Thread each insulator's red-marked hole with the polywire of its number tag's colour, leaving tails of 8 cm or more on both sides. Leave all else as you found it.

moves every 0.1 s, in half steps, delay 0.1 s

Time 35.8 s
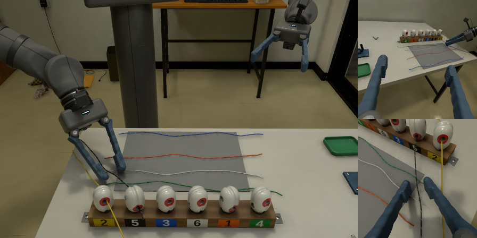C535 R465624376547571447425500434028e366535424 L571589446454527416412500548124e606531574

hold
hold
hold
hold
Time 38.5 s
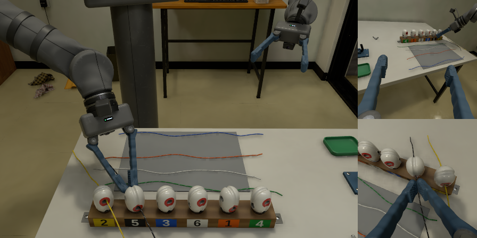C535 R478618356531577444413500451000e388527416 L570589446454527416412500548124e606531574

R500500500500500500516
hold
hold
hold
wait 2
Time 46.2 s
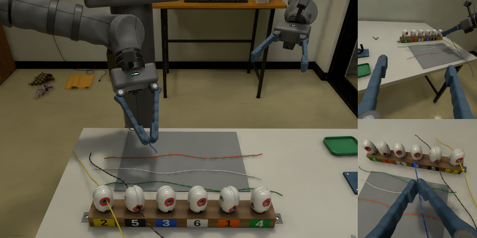C535 R487604376523568431405500468000e393533415 L571589446454527416412500548124e606531574

R507528467
R505516482500510500500
hold
hold
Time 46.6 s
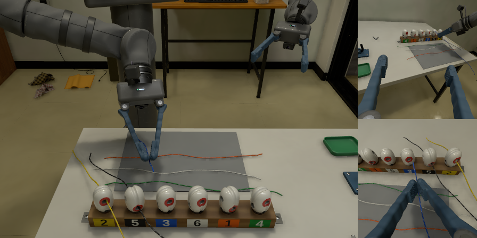C535 R487610370514568428402500480000e399536415 L571589446454527416412500548124e606531574

R500500500
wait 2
R501502497506496501500
R504504495512492504500
R507506488523488506500
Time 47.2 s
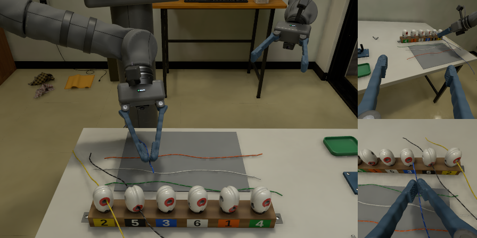C535 R487610370514569429402500480000e400536415 L571589446454527416412500548124e606531574

R509508489530486509500
R510506486536484510500
R511506488533484509500
R509502489529486507500
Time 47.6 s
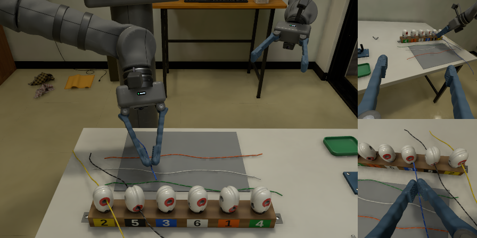C535 R488611368515579440404499474000e400533415 L571589446454527416412500548124e606531574

R507502493521490505500
R505500497513494501500
hold
hold
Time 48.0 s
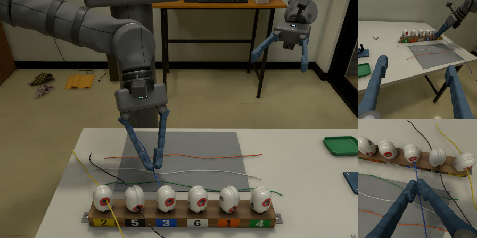C535 R490611366516586452405500467000e401530414 L571589446454527416412500548124e606531574

hold
hold
R503500493
R505498487
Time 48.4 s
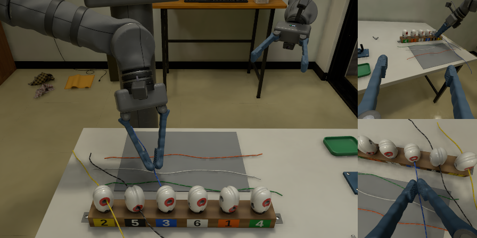C535 R490612366517587453406500467000e401530414 L571589446454527416412500548124e606531574

R508500483
R509500482
R508502480
R508500480
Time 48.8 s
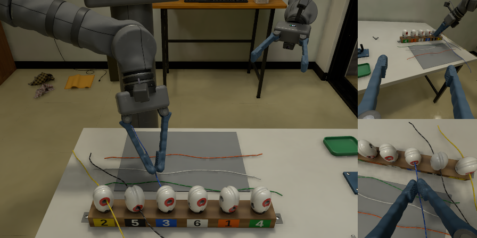C535 R491612363517587453406500467000e403530414 L571589446454527416412500548124e606531574

R509500477
R511500473e522496500
R513500469
R514498467
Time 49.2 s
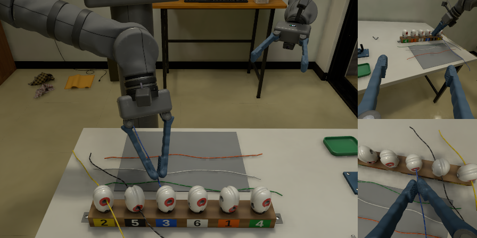C535 R493612359517587453406500467000e406530414 L571589446454527416412500548124e606531574

R509500474
R506500484
hold
hold
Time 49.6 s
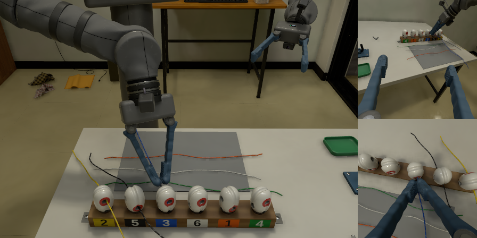C535 R494612356517587453406500467000e408531414 L571589446454527416412500548124e606531574

hold
R500500500500500500528
hold
hold
hold
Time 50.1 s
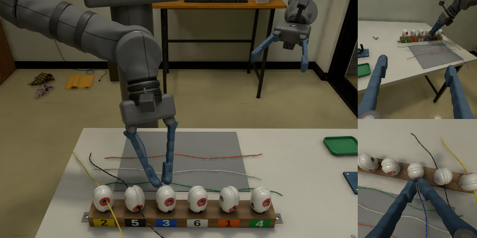C535 R494612356517587453406500467016e408531414 L571589446454527416412500548124e606531574

hold
hold
R498500501498500501500
R495506511492498498500
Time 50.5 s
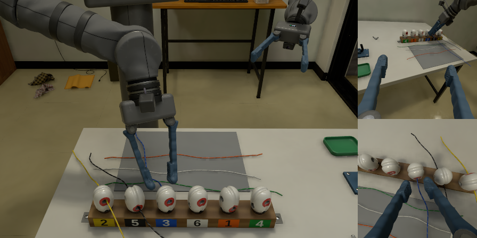C535 R494612356517587453406500467028e408531414 L571589446454527416412500548124e606531574

R491514523482498495500
R487524538472496490500
R483530550465496487500
R479534569467498486500
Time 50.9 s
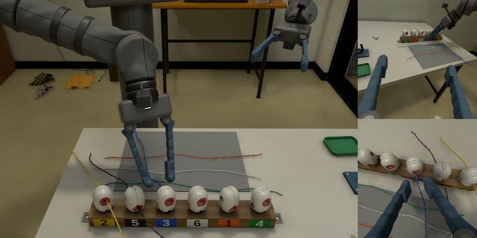C535 R492615361520579443406499466028e402534415 L571589446454527416412500548124e606531574

R474538587473504489500
R472540601484512491500
R468540603492516496500
R472534591496516498500
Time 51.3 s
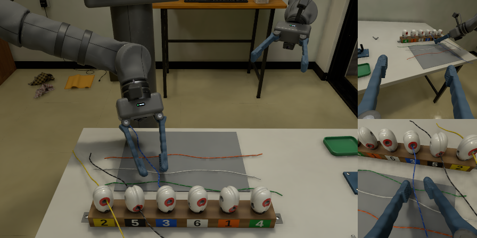C535 R488621376521571433405500470028e396543417 L571589446454527416412500548124e606531574

R478526571497514499500
R486516543
hold
hold
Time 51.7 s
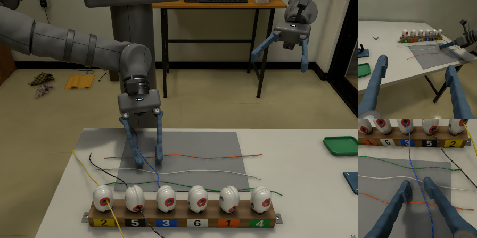C535 R485624384518570431403500475028e396548419 L571589446454527416412500548124e606531574

hold
hold
hold
R500500500500500500472
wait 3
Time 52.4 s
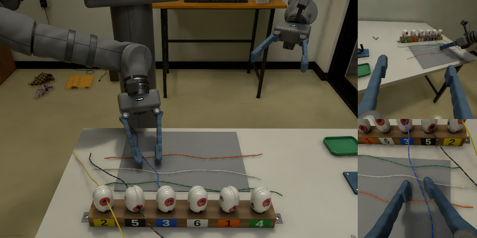C535 R485624385517570431403500476028e396548419 L571589446454527416412500548124e606531574

hold
hold
R502496492503500501500
R506488477503498501500
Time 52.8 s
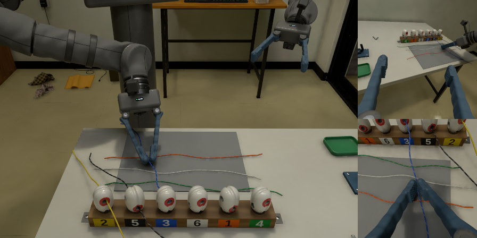C535 R485624385517570431403500476000e396548419 L571589446454527416412500548124e606531574

R510480462503496501500
R512478453504496502500
R514476449506494501500
R516474448506494501500
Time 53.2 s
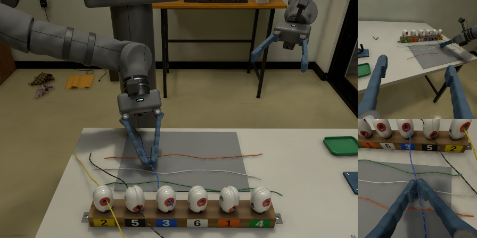C535 R486622379518572433403500474000e397544417 L571589446454527416412500548124e606531574

R515476447504494499500
R516476446503494501500
R516478446504494502500
R519478446504494502500
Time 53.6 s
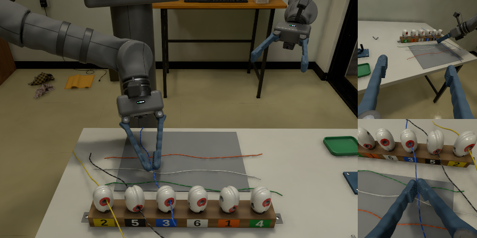C535 R488618372520573435404500471000e397541417 L571589446454527416412500548124e606531574

R519478446506492501500
R519480446504492499500
R518482447504492499500
R517486450503492501500
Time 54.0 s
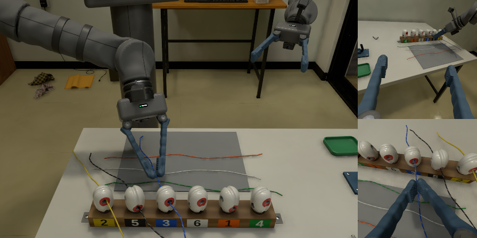C535 R491615362522575438406500467000e400537415 L571589446454527416412500548124e606531574

R515490461503494501500
hold
R505496489
hold
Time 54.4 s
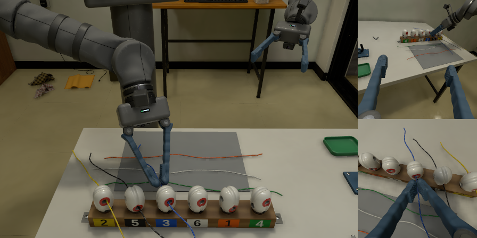C535 R493613356523577440407500464000e402536415 L571589446454527416412500548124e606531574

hold
hold
hold
hold
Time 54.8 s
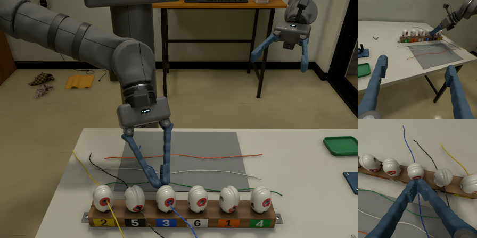C535 R494613356523576440407500464000e402536415 L571589446454527416412500548124e606531574

hold
hold
hold
R500500500500500500516
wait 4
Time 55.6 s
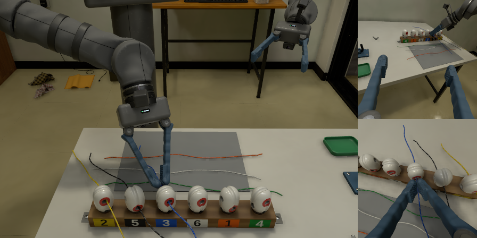C535 R494613356523576440407500464008e402536415 L571589446454527416412500548124e606531574

hold
Re503490498
Re509474496
Re517456493
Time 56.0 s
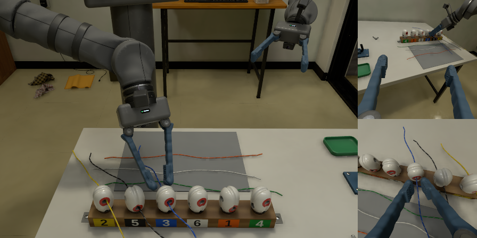C535 R494613356523576440407500464016e402535415 L571589446454527416412500548124e606531574

Re522446493
Re527440494
R498496504e525438495
R491476516501500502500e508440497
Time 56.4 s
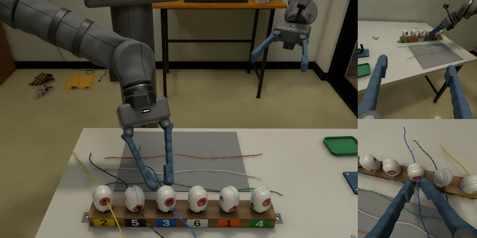C535 R494613356524576440407500464016e406525414 L571589446454527416412500548124e606531574

R490460528501498502500e489444498
R500456539502488499500
R515468543502478496500
R530486540504468495500
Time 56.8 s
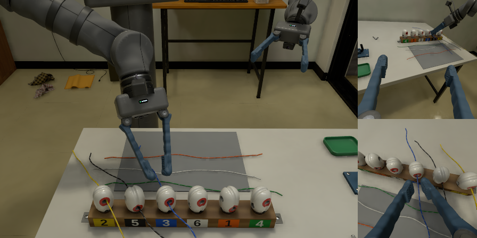C535 R493608360526576441408501461016e404518414 L571589446454527416412500548124e606531574

R540498538503460493500
R547508534503454493500
R550514534502452492500
R553518532503452491500
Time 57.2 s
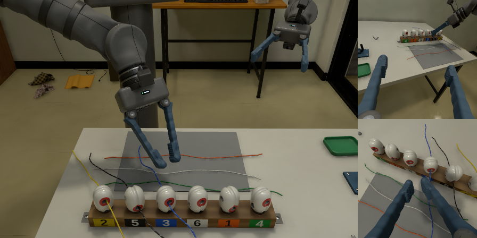C535 R498607365538576448417504445016e401518414 L571589446454527416412500548124e606531574

R553518532503452491500
R553518532503452491500
R552518535503452491500
R553518536503452491500e567452503
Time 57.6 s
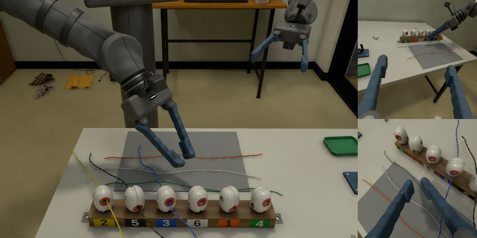C535 R507610371553575461434508425016e402519414 L571589446454527416412500548124e606531574

R553514532503454491500e606424511
R547510524501460490500e619422519
R540504516499464491500e596450517
R535506520501466494500e564488512
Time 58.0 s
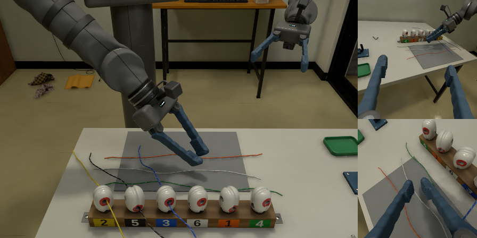C535 R517613376566572479458512410016e419509415 L571589446454527416412500548124e606531574

R537514530504460495500e546518508
R540520534504458495500e541538506
R541522533504454495500e541548506
R540522531503458493500e536556507
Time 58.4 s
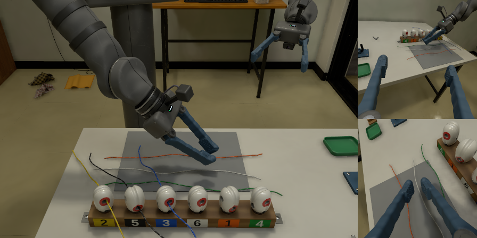C535 R522615380571570492476514404016e425511416 L571589446454527416412500548124e606531574

R532526526502466496500e528558505
R523532520502478496500e517560503
R514538510501488497500e504558502
R508540504e498554501
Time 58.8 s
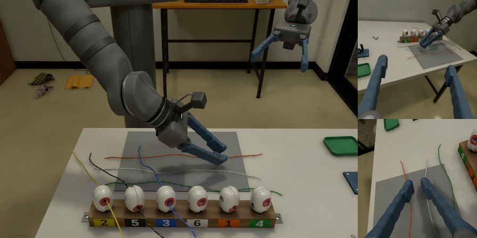C535 R528618384573568508496516401016e430519417 L571589446454527416412500548124e606531574

R503528501e496536501
R500516500e496520501
hold
hold
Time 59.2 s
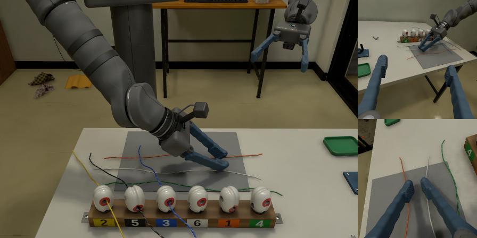C535 R529624384573567510499516401016e430526417 L571589446454527416412500548124e606531574

hold
R517502500
R536502500e526518509
R556500501e537528516
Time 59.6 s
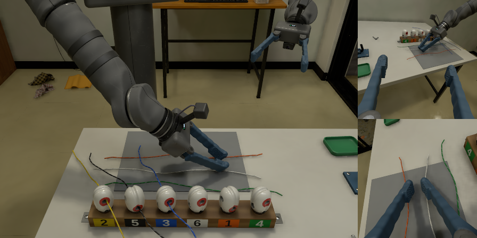C535 R529624384573567509498516401016e430527417 L570589446454527416412500548124e606531574

R564502502e544536519
R562500502e543536521
R558500500e539534519
R549496494493504500500e529518514
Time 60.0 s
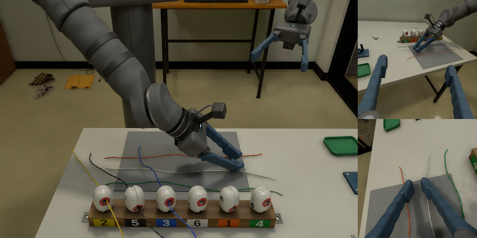C535 R539624384573567510499516401016e436531420 L570589446454527416412500548124e606531574

R536490485487510502500e513498505
R529492478478514500500
R523498473474518501500
R517512474478516500500
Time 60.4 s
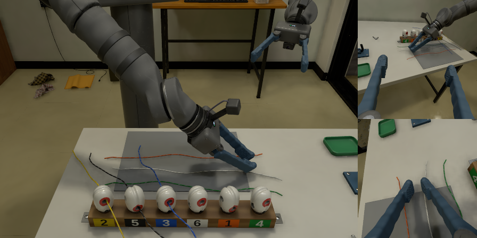C535 R545623381573568499493506400016e440532421 L571589446454527416412500548124e606531574

R510522483486510500500
R506522491
R502514496
hold
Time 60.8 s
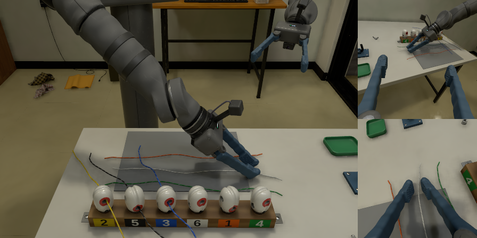C535 R546625379573568492488500401016e441533422 L570589446454527416412500548124e606531574

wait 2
R501504502500500500492
R501504502500500500492
R501504502500500500492
hold
R500504500500500500494
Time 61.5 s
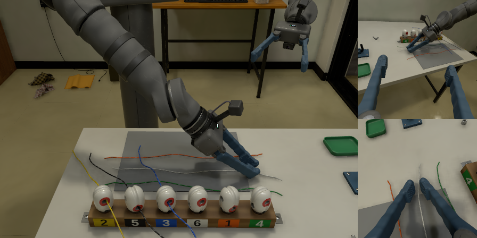C535 R546626379573568491488500401006e441534422 L571589446454527416412500548124e606531574

hold
R500502500
hold
R501488497
R499464496500502500500
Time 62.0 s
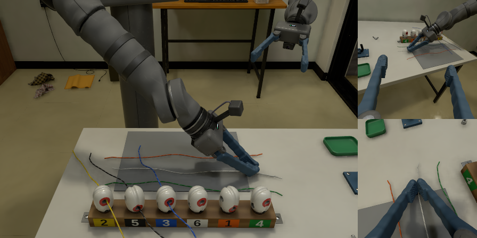C535 R546626379573568491488500401000e441534422 L571589446454527416412500548124e606531574

R501442487500512500500
R500438478500524500500
R500446471500532500500
R498460472500532500500
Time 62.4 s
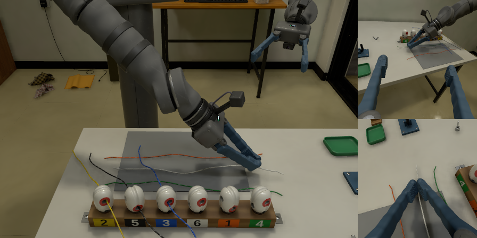C535 R547618377572568485480500402000e441524421 L571589446454527416412500548124e606531574

R498472479500524500500
R498484487
hold
hold
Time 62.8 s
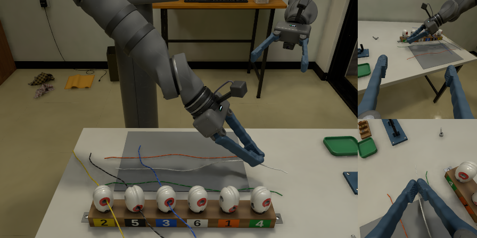C535 R546613374570568477469500405000e443519422 L571589446454527416412500548124e606531574

hold
hold
R483496504500510500500
R463490506500518500500
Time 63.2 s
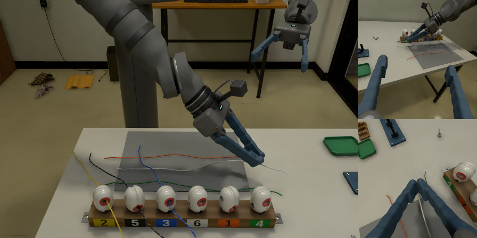C535 R546613373569568476468500405000e443518422 L571589446454527416412500548124e606531574

R436482509499530498500
R416478511499538498500
R404476514498544497500e442438486
R395474515498548497500e430454482
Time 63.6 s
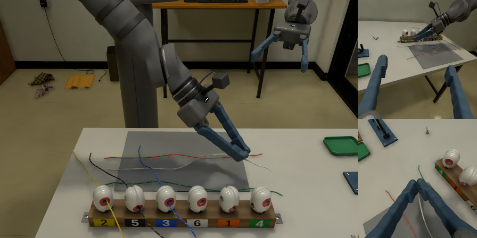C535 R534610375564567463450500413000e436507420 L571589446454527416412500548124e606531574

R392474515498550497500e418476478
R390472516497550499500e411494478
R391474518497550499500e408514478
R393474517497548499500e409530479
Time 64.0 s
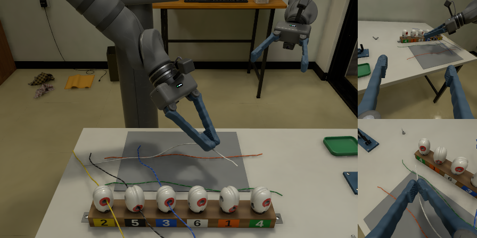C535 R519606378555565447431500428000e426505417 L571589446454527416412500548124e606531574

R401480511499548498500e421542483
R416488501498548497500e441552487
R441508484497544499500e468566492
R465528466497540499500
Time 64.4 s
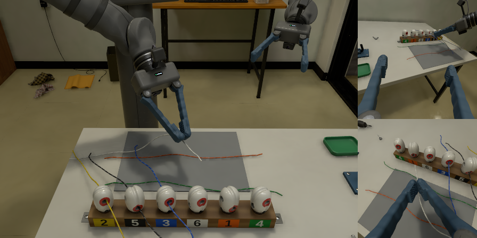C535 R503603379538564433413500451000e411512414 L571589446454527416412500548124e606531574

R487540456497532499500
R503540457497524499500
R507528471
R504514485500508500500
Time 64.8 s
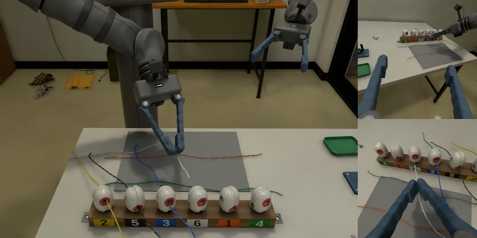C535 R502608373528563428407500464000e414519414 L571589446454527416412500548124e606531574

hold
R501502497
hold
hold
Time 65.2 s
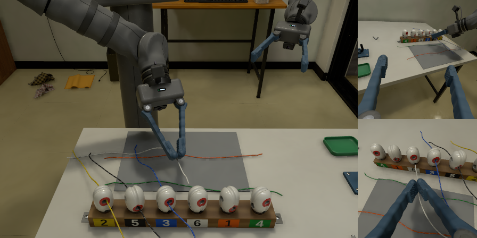C535 R502610372526563427406500466000e416521414 L571589446454527416412500548124e606531574

R507494488
R512488478
R512488478
hold
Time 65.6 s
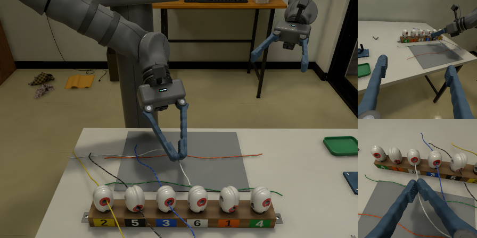C535 R503609370526563427406500466000e417521414 L571589446454527416412500548124e606531574

hold
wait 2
R504500495
R508500490
R510500486
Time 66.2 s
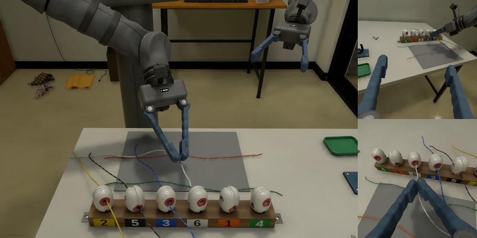C535 R504608368526563427406500466000e417521414 L571589446454527416412500548124e606531574

R509500482
R509502482
R508502480
R510502476
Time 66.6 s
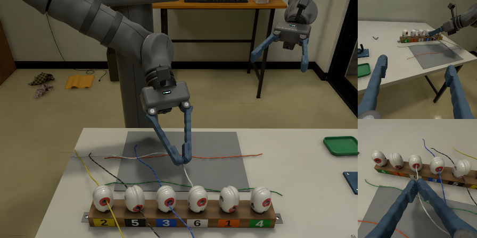C535 R505608366526563427406500466000e418521414 L571589446454527416412500548124e606531574

R511502473
R514502467
R515504461
R515504458
